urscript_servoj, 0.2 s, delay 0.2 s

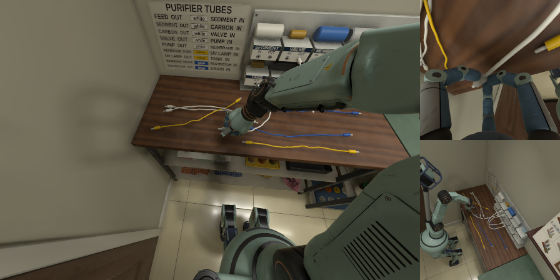R joints -12 7 121 -147 -37 -34, 379 177 55, 7 39 -92, -94 -29 -19, 8, tips 0 -26 131, 3 0 132, -7 -1 132. Torso joints 173. Base. Head 6 60. Camera 45 216 565, 49 5 -87, 10 -100 0
servoj([-0.2135, 0.1278, 2.1118, -2.5636, -0.6395, -0.5877])
rq_move(241)
set_thumb([0.000, -0.026, 0.131])
set_index([0.003, 0.000, 0.132])
set_middle([-0.007, -0.001, 0.132])
set_torso([0.173])
set_base([0.000, 0.000, 0.0000])
set_head([0.0981, 1.0517])

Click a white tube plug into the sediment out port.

servoj([-0.1400, -0.0223, 2.2204, -2.1551, -0.3851, -0.7638])
rq_move(222)
set_thumb([0.000, -0.016, 0.126])
set_index([-0.017, -0.010, 0.112])
set_middle([0.015, -0.009, 0.113])
set_base([0.000, 0.000, -0.0001])
set_head([0.0975, 1.0502])
